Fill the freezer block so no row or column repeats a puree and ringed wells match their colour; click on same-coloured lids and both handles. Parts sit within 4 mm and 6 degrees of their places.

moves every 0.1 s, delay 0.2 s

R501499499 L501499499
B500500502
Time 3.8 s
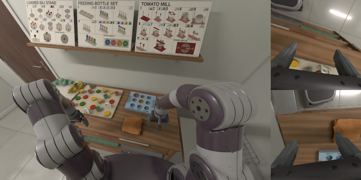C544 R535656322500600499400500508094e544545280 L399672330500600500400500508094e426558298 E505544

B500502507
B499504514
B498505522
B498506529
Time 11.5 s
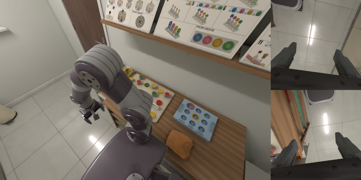C554 R426652298501600500454500411094e469541290 L367668176501600500454501411094e406554188 E438554

E425511
E457506
hold
hold
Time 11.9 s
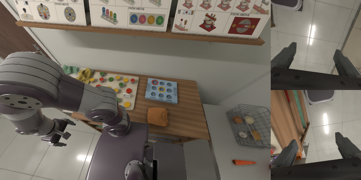C557 R406651268501600500489500401094e449540275 L394667132501600500489501401094e427553158 E417557

hold
hold
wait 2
R497499514500502501470
R492499529500505501500
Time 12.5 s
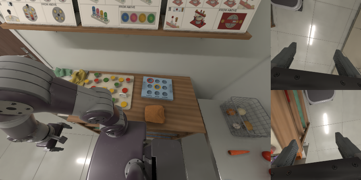C557 R405651264501600500493500400094e447540273 L399667128501600500494501400094e430553155 E414557

R488500542500508501500
R486500550501509502500
R485500554501509502500
R485499554501509502500
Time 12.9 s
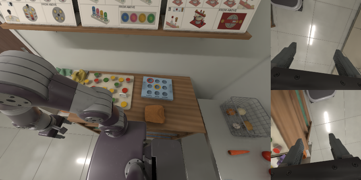C557 R400651279499600500483500401064e445540279 L399667128501600501494501400094e430553155 E414557

R485499554502510502500
R485500554502510502500
R485500554502510502500
R486501554502509503500
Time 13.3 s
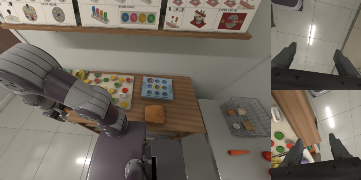C557 R393651301497600500470499405064e440543288 L399667128501600501494501400094e430553155 E414557

R486504554502509503500
R486508553502510502500
R486515551502509502500
R486522548502508502500
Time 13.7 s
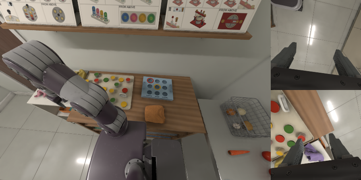C557 R387652321494600501458499409064e436546296 L399667128501600500494501400094e430553155 E414557

R488531542502508502500
R490538536502507502500
R493544528502505501500
R495547521502504501500
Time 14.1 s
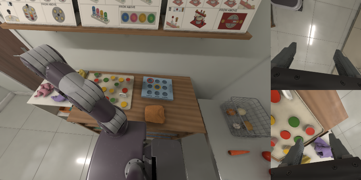C557 R381663339493600503448499415064e428556308 L399667128501600500494500400094e431553154 E414557

R497546513
R499542507
R500533503
R501523501501501501500
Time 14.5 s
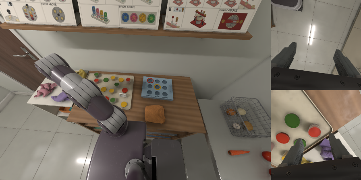C557 R379685347493600505444500417064e419574318 L399667128501600500494500400094e431553154 E414557

R501512500
hold
hold
hold
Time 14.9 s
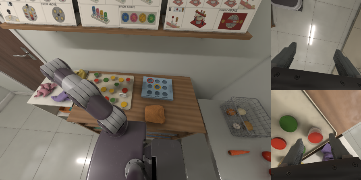C557 R379692348492600506443500418064e417579320 L399667128501600500494500400094e431553154 E414557

R501499500
hold
R502498500
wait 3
R496503505
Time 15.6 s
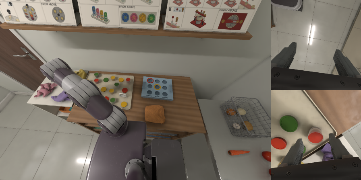C557 R379691348492600506443500418064e417578319 L399667128501600500494500400094e431553154 E414557

R492507509
R494514508
R497519504
R499522501
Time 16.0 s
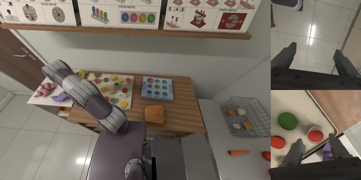C557 R377695350492600505443500418064e416583321 L399667128501600500494500400094e431553154 E414557

R499520501
R500514500
R500506500500499501478
hold
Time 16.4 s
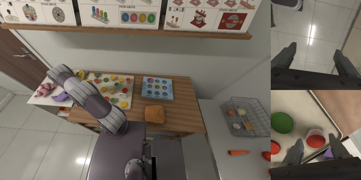C557 R376703351492600505443500418064e414589322 L399667128501600500494500400094e431553154 E414557

hold
hold
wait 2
R501483500
R503468500500501500500
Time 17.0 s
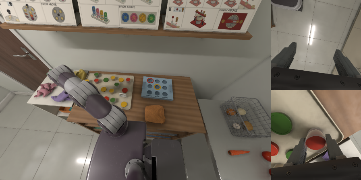C557 R376704351491599505444500417048e414590323 L399667128501600500494500400094e431553154 E414557

R514459501500504500500
R528460503500508499500
R542470505499512499500
R553483506499515499500
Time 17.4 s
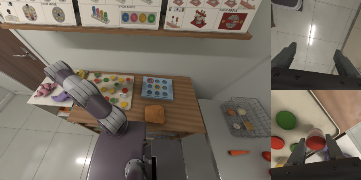C557 R380691351491599506441500419049e420577321 L399667128501600500494500400094e431553154 E414557

R558492507500517500500
R559497507500518499500
R558499506499518499500
R559499506500518499500
